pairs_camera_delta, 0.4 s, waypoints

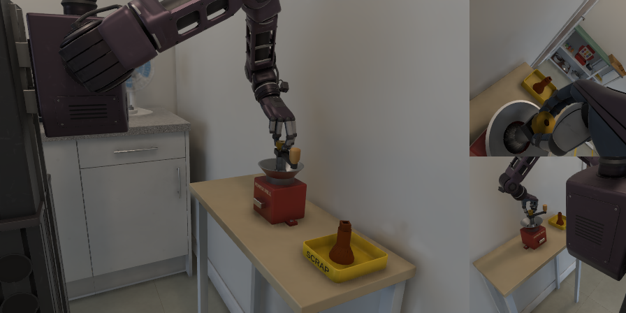R 118 -32 816, 0 96 28, 46 25 -85, 24, tips 11 20 104, 20 57 106, 5 57 105, -9 35 47, -18 35 43. Base. Camera 386, 1 -96 -28

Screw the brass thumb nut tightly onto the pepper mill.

position x=-1 y=-1 z=+2 rotation rx=-0.1 ry=-7.7 rz=-1.6 grip=-13 thumb thumb_x=+1 thumb_y=+0 thumb_z=+0 index index_x=+0 index_y=+1 index_z=+0 middle middle_x=+0 middle_y=+1 middle_z=+0 ring ring_x=+1 ring_y=-1 ring_z=+1 little little_x=+1 little_y=+0 little_z=+1 | base forward=+0 left=+0 turn_left=+0.0
